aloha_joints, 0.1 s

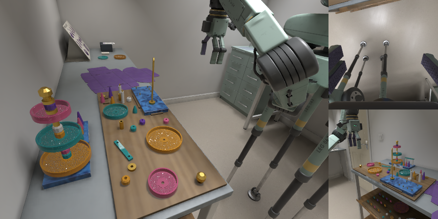R joints -37 118 50 106 49 115 92, 524 -153 277, 0 0 -100, 0 -100 0, 120. Torso joints 597. Base. Camera 837 485 450, -19 -83 -53, -98 18 7
[-0.644, 2.051, 0.881, 1.849, 0.851, 2.000, 1.598, 1.00, 0.597, 0.000, 0.000, 0.000]

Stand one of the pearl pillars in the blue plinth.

[-0.643, 2.052, 0.883, 1.848, 0.851, 1.999, 1.598, 1.00, 0.597, 0.000, -0.001, 0.001]
